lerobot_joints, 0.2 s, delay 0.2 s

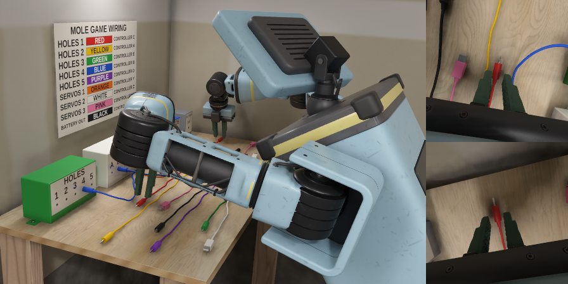R joints 140 45 -115 58 90 -86 92, 643 -507 31, 4 -29 -96, -99 -15 0, 23. L joints 135 14 -100 81 -83 101 -15, 548 95 32, -3 29 -96, 99 16 2, 19. Torso joints 315. Base. Camera -98 960 506, 44 -85 -30, -88 -48 6
{"right_j1.pos": 139.6, "right_j2.pos": 44.9, "right_j3.pos": -115.4, "right_j4.pos": 57.5, "right_j5.pos": 90.2, "right_j6.pos": -85.6, "right_j7.pos": 91.7, "right_grip.pos": 21, "left_j1.pos": 135.0, "left_j2.pos": 13.8, "left_j3.pos": -99.9, "left_j4.pos": 81.5, "left_j5.pos": -82.7, "left_j6.pos": 101.3, "left_j7.pos": -15.0, "left_grip.pos": 17, "t1.pos": 314.8, "forward.pos": 0.0, "left.pos": 0.0, "turn_left.pos": 0.0}

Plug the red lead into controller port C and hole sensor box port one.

{"right_j1.pos": 137.7, "right_j2.pos": 45.1, "right_j3.pos": -115.4, "right_j4.pos": 56.8, "right_j5.pos": 89.9, "right_j6.pos": -83.8, "right_j7.pos": 91.5, "right_grip.pos": 21, "left_j1.pos": 134.2, "left_j2.pos": 14.6, "left_j3.pos": -102.0, "left_j4.pos": 82.6, "left_j5.pos": -83.2, "left_j6.pos": 98.7, "left_j7.pos": -14.6, "left_grip.pos": 17, "t1.pos": 315.8, "forward.pos": 0.1, "left.pos": -0.2, "turn_left.pos": 0.0}
